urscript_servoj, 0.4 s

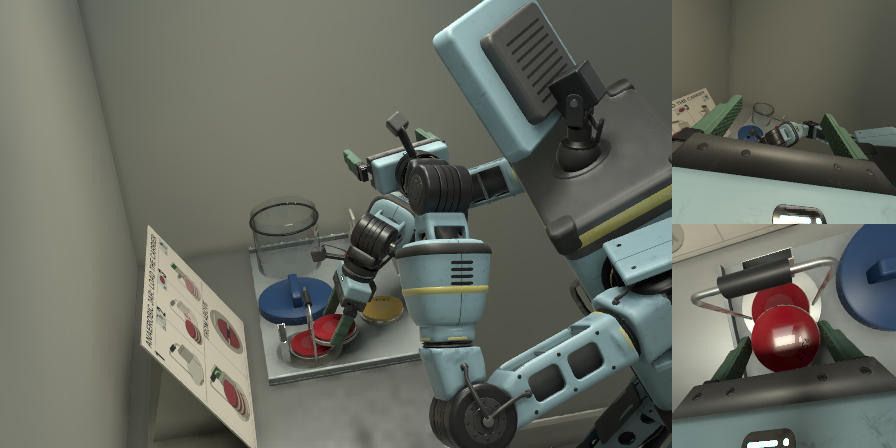R joints 78 42 -58 115 -138 88 54, 542 -192 53, 47 5 -88, 9 -100 -1, 92. L joints 100 25 -25 122 -95 63 18, 426 19 512, 26 -96 -7, -96 -27 7, 110. Torso joints 400. Base. Camera 526 1376 1098, -1 -89 -46, -99 6 -10
servoj([1.3559, 0.7305, -1.0141, 2.0078, -2.4075, 1.5295, 0.9468]) # right
rq_move(41) # right
servoj([1.7391, 0.4364, -0.4320, 2.1213, -1.6647, 1.1065, 0.3103]) # left
rq_move(0) # left
set_torso([0.400])
set_base([0.000, 0.000, 0.0000])

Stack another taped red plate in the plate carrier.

servoj([1.3720, 0.6888, -1.0267, 1.9141, -2.4257, 1.4985, 0.9051]) # right
rq_move(54) # right
servoj([1.7395, 0.4362, -0.4324, 2.1218, -1.6653, 1.1066, 0.3113]) # left
